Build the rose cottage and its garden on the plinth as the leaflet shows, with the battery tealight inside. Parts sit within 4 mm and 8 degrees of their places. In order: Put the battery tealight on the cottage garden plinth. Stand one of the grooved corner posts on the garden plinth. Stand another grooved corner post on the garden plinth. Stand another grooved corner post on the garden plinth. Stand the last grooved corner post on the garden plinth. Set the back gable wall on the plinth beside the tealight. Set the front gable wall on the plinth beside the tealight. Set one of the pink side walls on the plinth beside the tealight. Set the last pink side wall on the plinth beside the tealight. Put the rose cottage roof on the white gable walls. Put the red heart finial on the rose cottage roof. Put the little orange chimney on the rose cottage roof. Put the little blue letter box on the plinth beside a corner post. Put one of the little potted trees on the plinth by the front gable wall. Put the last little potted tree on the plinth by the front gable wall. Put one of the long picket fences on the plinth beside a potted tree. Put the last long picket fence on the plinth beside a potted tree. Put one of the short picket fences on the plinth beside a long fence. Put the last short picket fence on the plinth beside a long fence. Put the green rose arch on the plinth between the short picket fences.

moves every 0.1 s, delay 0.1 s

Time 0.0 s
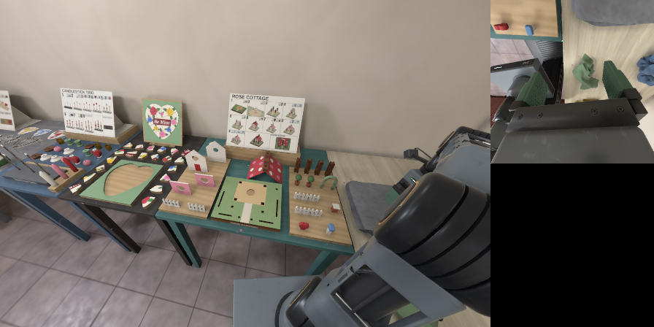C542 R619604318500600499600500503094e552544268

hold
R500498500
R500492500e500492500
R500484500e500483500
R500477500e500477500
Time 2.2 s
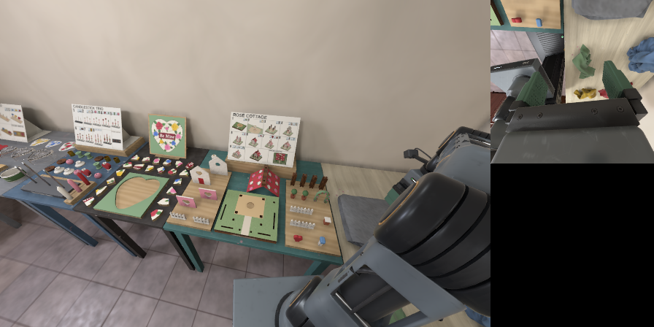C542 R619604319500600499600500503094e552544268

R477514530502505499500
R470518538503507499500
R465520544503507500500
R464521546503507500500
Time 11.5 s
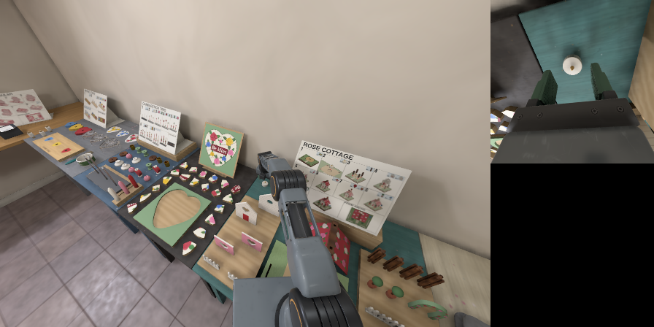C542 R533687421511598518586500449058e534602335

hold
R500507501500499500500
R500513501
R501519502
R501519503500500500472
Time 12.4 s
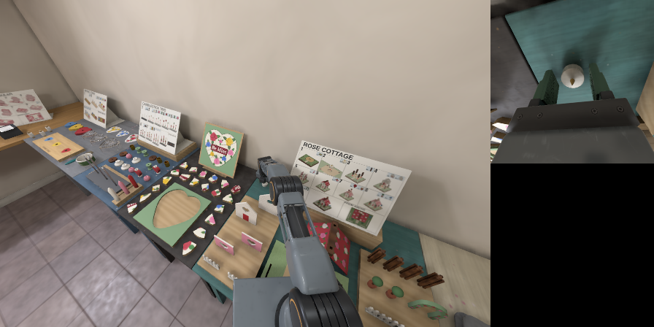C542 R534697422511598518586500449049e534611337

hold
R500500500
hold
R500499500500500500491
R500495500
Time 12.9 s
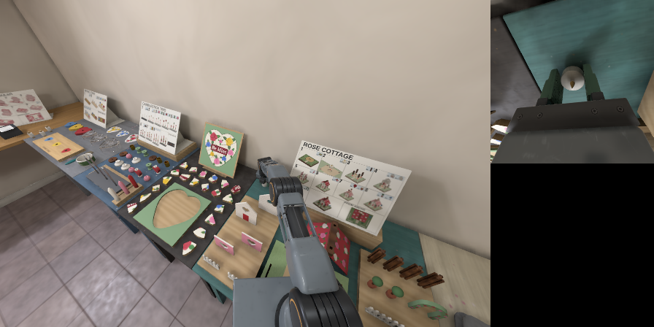C542 R534698422511598518586500449036e534612337

R500490500
R500488500
R500489500
R500493500
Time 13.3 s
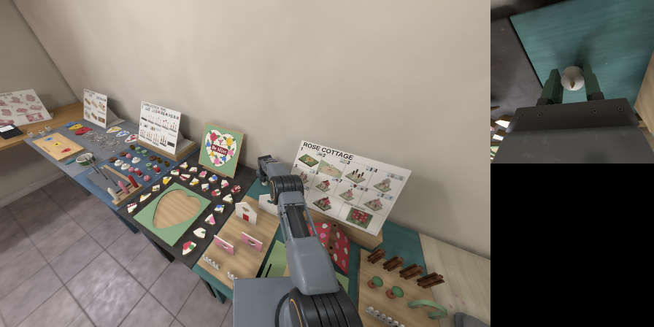C542 R533694422511598518586500449036e534610337

hold
hold
hold
R500489500
R500475500
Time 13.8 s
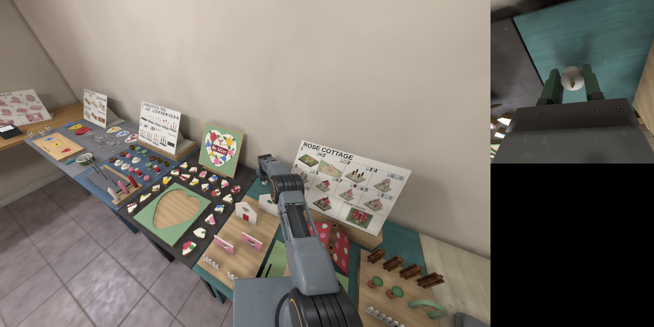C542 R533693422511598518586500449036e534608337

R500458500
R499447499
R496441493
R492444484
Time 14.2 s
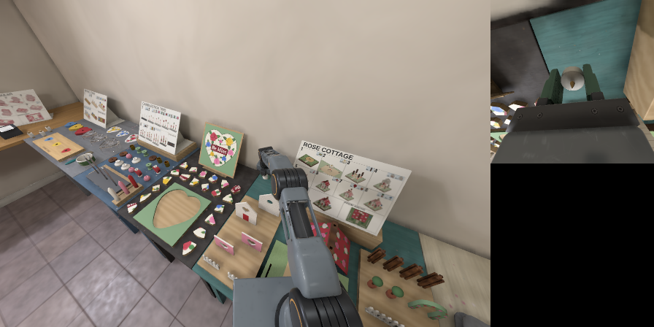C542 R533677422511598519586500449036e534598334

R484457469
R477472456499501500500
R473486446
R472495443499502500500
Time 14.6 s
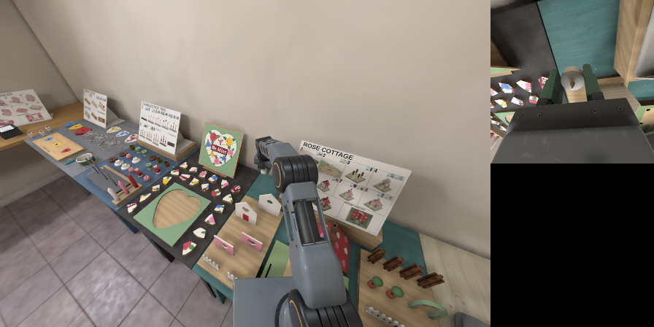C542 R527659411511598519586500449036e532577324

R477501441500503500500
R482501439500505500500
R491501437499508500500
R499501437499511500500
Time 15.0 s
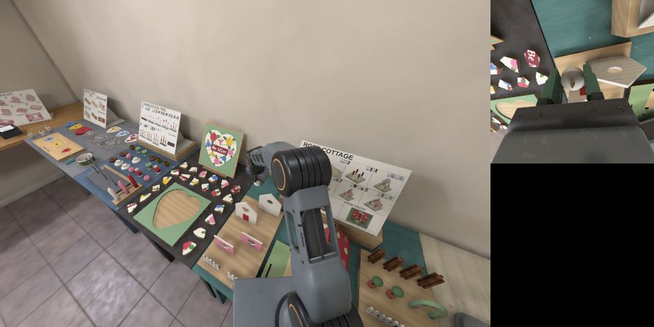C542 R517658386512598519584501445036e528561309

R508502437499513500500
R515502438499515500500
R520504439499516500500
R521509441499517500500
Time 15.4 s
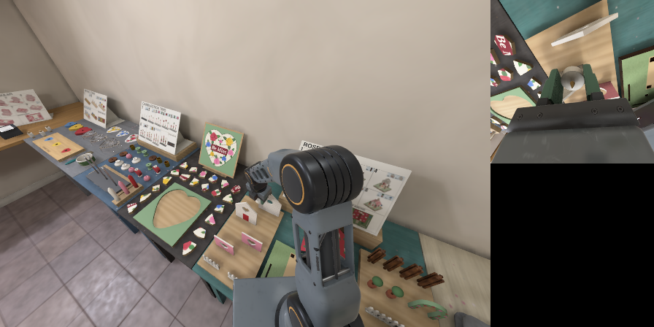C542 R520658360514598516573501432036e530551293

R520523449500515500500
R516538459500512500500
R510550475499507500500
R504552489499503500500
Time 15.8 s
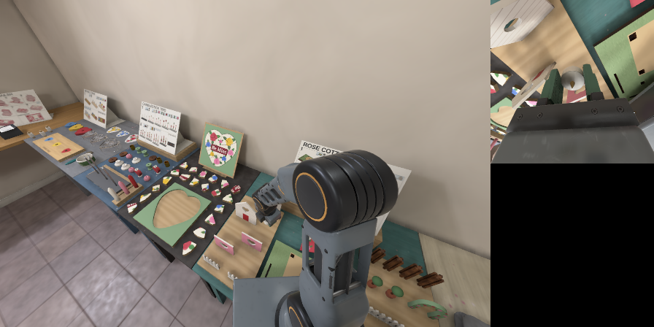C542 R527667339517598513557501418036e532548287

R501543496500501500500
R500530499
R500515499
hold
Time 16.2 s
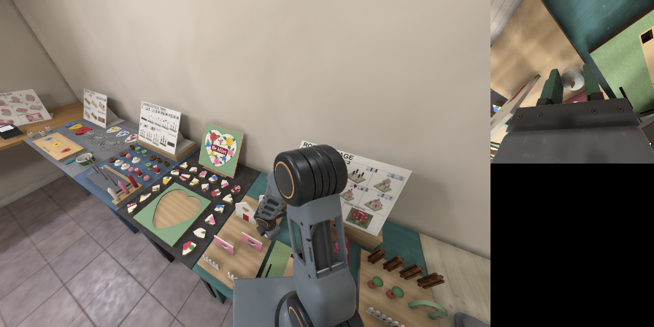C542 R528685336517598512555500416036e528556302

hold
hold
hold
hold
R501499501
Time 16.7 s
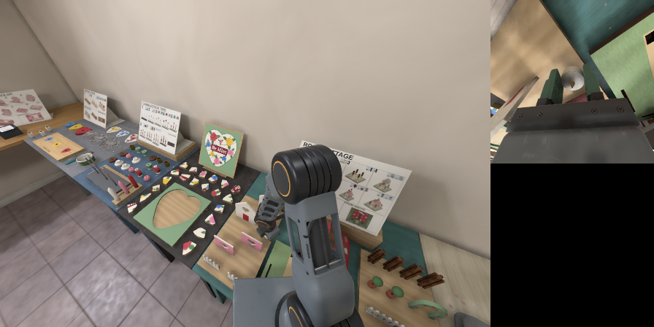C542 R528686336517598512555501416036e527557303

hold
R500500501
hold
hold
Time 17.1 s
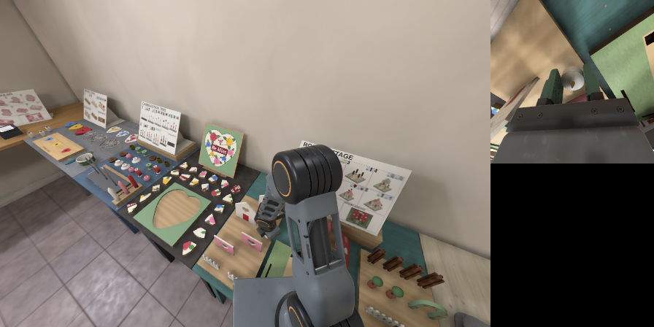C542 R528686336517598512555501416036e527557303

B499500499
B493500491
B482500477
R501499499 B468501456
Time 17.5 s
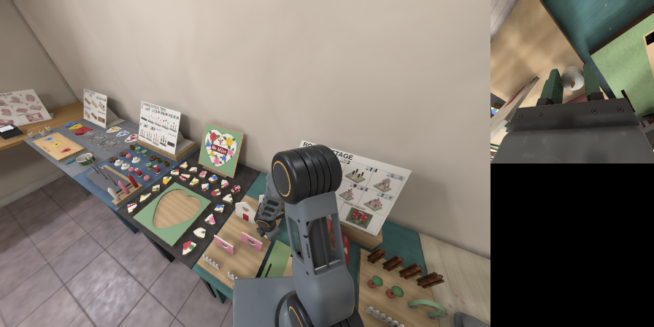C542 R528686336517598512555500416036e527557302

B457503434
B449505421
R501500500 B444506418
B442506420
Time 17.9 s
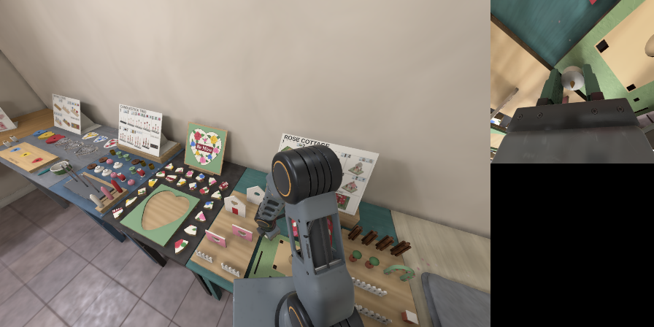C542 R528686336517598512555501416036e527557303

B445506425
B451505433
B460504447
R499500500 B471503464
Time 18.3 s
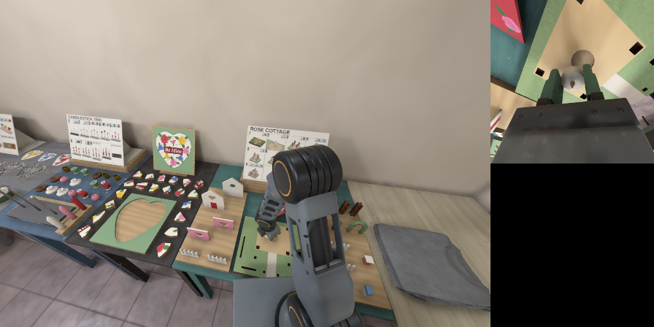C542 R529686336517598512555501416036e528557303

B485503483
hold
R499501501
R499500500
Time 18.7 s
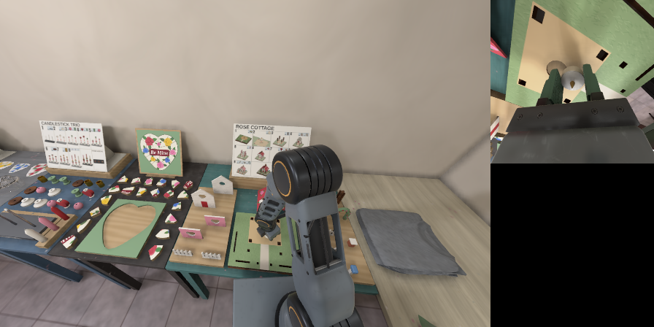C542 R529686336517598512555501417036e528557303

hold
hold
hold
R498502508 B500500500
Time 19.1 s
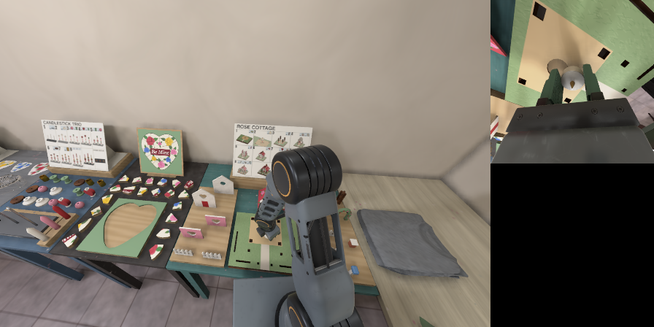C542 R528686336517598512555501417036e527557303

R496505516
R495507519
R496506517
R497503510
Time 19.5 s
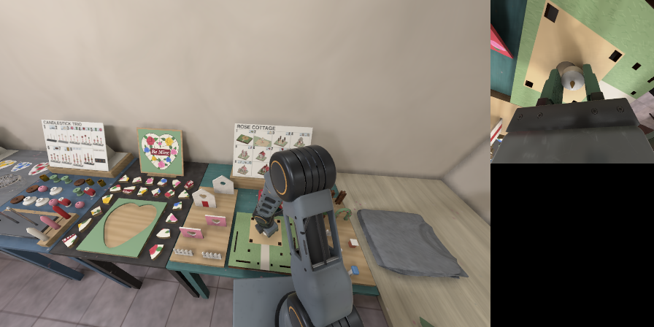C542 R527688341517598512555501416036e527560306

hold
hold
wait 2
R500501500
R500503499
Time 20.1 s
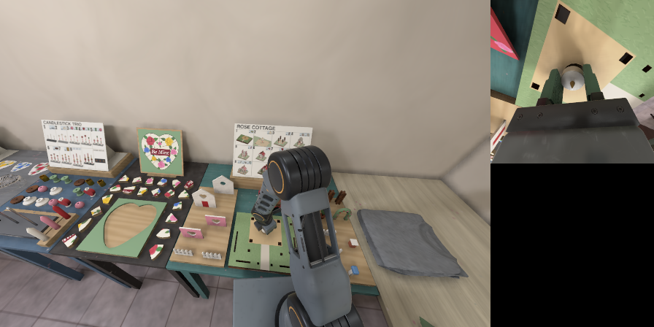C542 R526688344517598512555501416036e526561308

R500505498
R500505498499499500500
R500505499
R500504500
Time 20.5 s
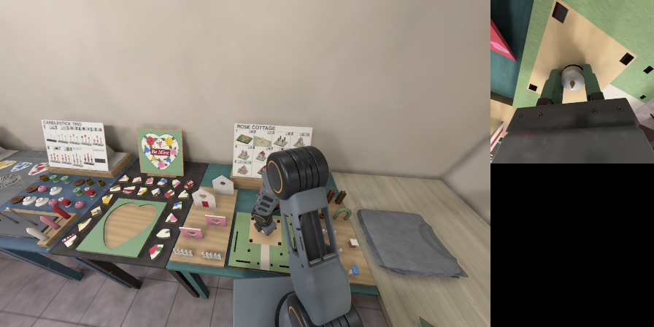C542 R526690343517598512555500417036e526562309

hold
R500501500
hold
R500500500500500500515
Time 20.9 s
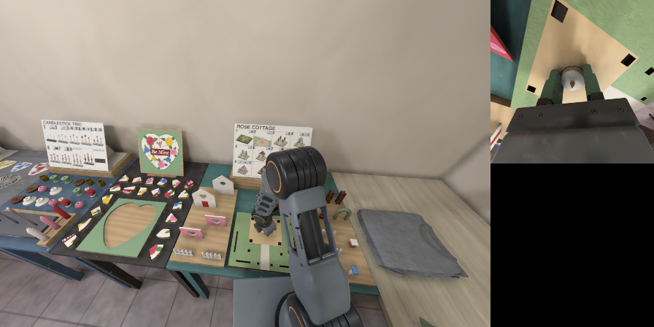C542 R526691343517598511556500417036e525563310

hold
hold
hold
hold
hold
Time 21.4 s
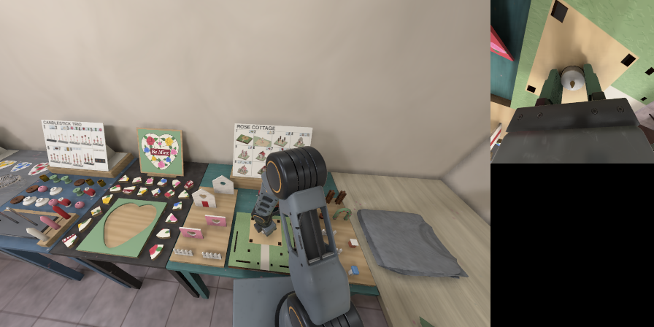C542 R526691343517598511556500417043e525563310

hold
hold
R500490500
R501478500500500500491
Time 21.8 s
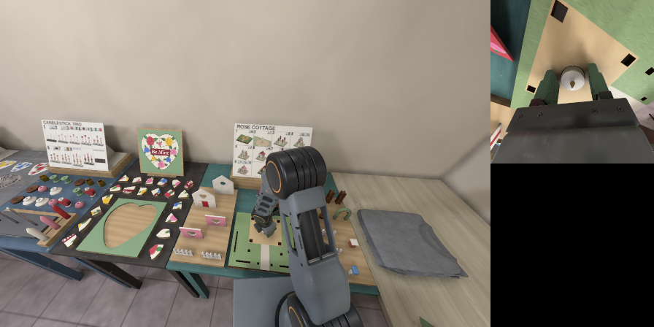C542 R526691343517598511556500417051e525563310

R503463501
R507455505500497501500
R521463516498491502500
R537478527496485502500
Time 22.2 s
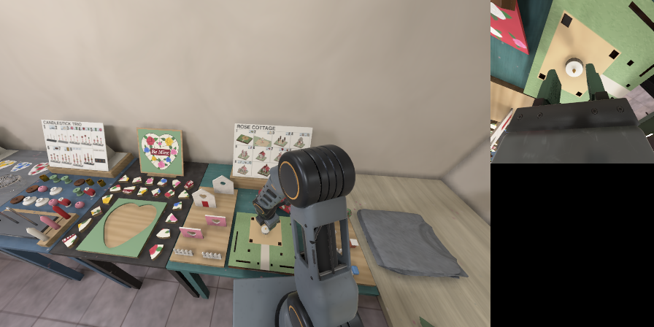C542 R528675345516598512558501419042e530554299

R546488535496481502500
R547491536496480502500
R548492535496480502500
R548493536496480502500
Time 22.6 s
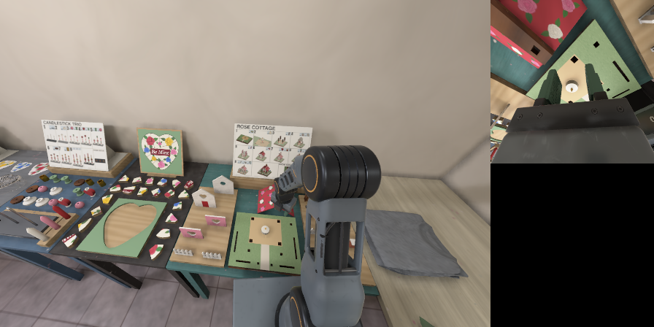C542 R547670359510599509577499437042e540554300

R548493536496480501500
R548493535496480501500
R548493535496480502500
R548492534496480502500
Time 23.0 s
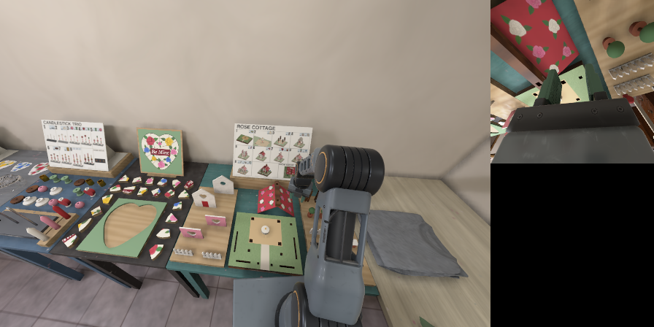C542 R567667373505600505592498461042e550560308

R545493533497480502500
R541495530497482502500
R529503521498488501500
R516510512499494500500
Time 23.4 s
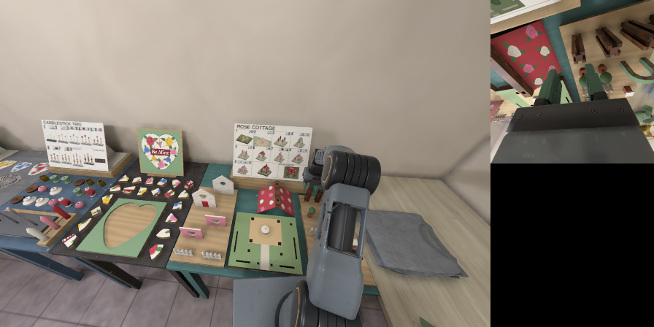C542 R585665386500600500599500487042e559570316

R505509504500497500500
hold
R500500500
hold
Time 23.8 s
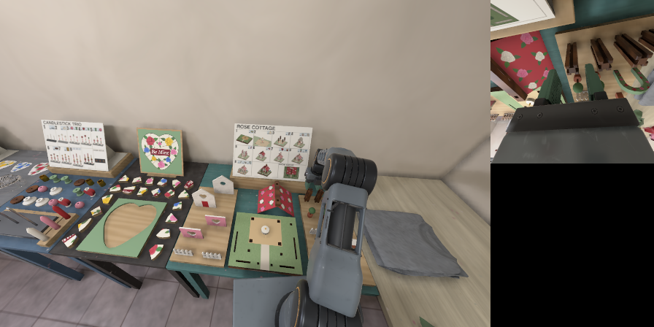C542 R588667388500600500600500491042e562575319

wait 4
R499500499
hold
hold
hold
R500508500500501499500
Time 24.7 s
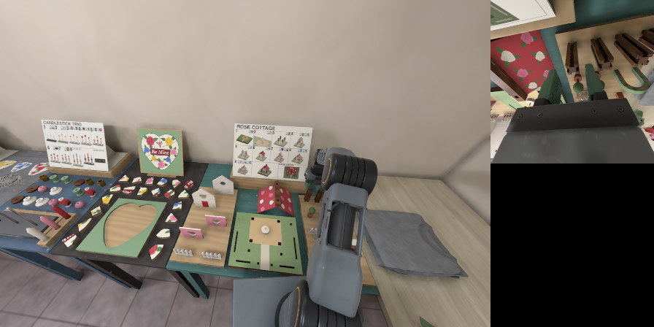C542 R587667387500600500600500490042e562575319

R500516499500502499500
R500523499
R501523500500501500472
R501521500500500500500
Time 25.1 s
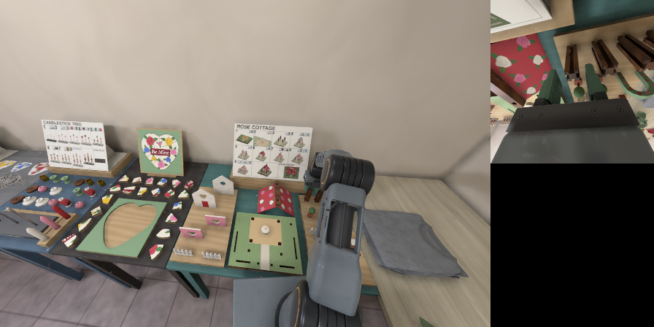C542 R587673387501600500599499489042e562577321

R500517500
R500510500
hold
hold
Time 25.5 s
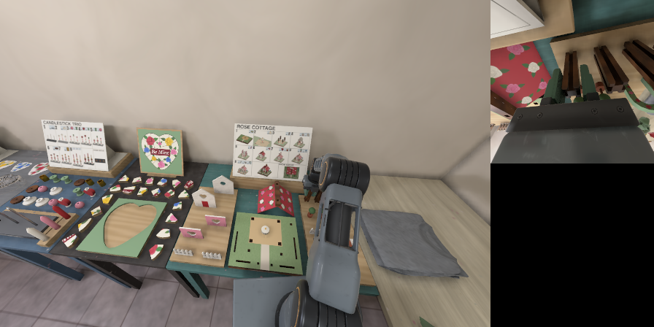C542 R588680387501600500599499489023e563581323

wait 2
R500499500
R500493500500500500490
R499486500
R499483500
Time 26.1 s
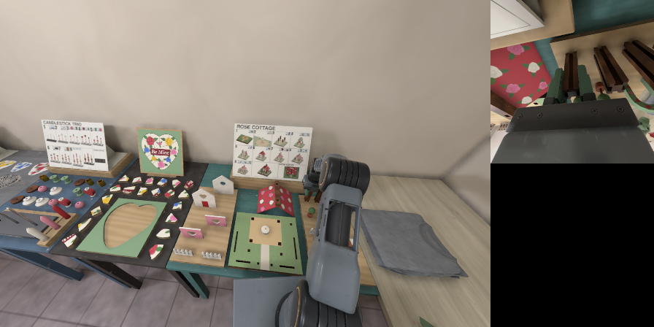C542 R588679387501600500599499489022e563580323

R500485500
R500490500
R500496500
R500500500
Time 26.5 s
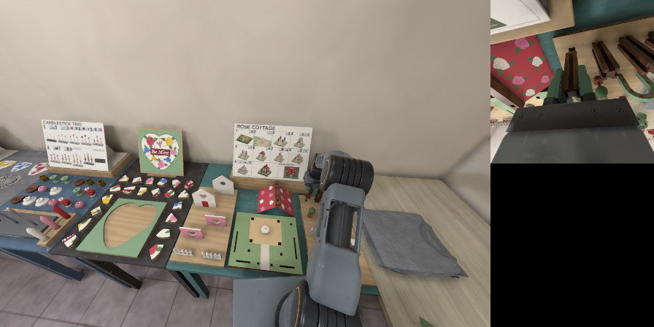C542 R587673387501600500599499489022e562577321

hold
hold
hold
R500490500
R498477499
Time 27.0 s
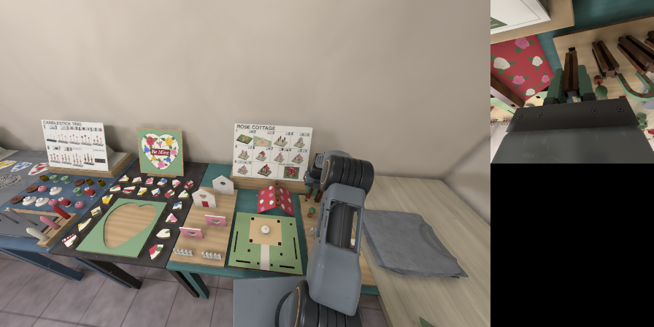C542 R587673387501600500599499489022e562577321

R491463497
R482457493
R468462487
R455474482
